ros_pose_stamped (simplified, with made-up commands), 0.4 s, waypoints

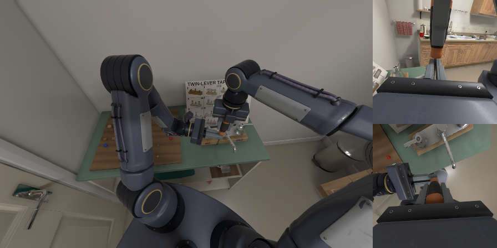R 392 34 1163, 0 0 -100, 23 -97 0, 29. L 391 37 1099, 23 -97 -5, -97 -23 -1, 5. Base. Head 25 52. Camera 41 33 1583, 56 27 -79, 43 -90 0
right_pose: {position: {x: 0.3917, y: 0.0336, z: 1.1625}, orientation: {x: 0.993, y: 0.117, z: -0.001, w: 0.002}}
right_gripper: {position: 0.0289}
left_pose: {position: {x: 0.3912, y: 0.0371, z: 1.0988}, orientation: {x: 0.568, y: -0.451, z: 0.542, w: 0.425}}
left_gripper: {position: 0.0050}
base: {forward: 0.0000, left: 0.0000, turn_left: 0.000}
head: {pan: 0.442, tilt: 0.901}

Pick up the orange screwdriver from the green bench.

right_pose: {position: {x: 0.3917, y: 0.0335, z: 1.1621}, orientation: {x: 0.993, y: 0.118, z: 0.000, w: 0.003}}
right_gripper: {position: 0.0004}
left_pose: {position: {x: 0.3912, y: 0.0372, z: 1.0992}, orientation: {x: 0.568, y: -0.450, z: 0.542, w: 0.425}}
left_gripper: {position: 0.0360}
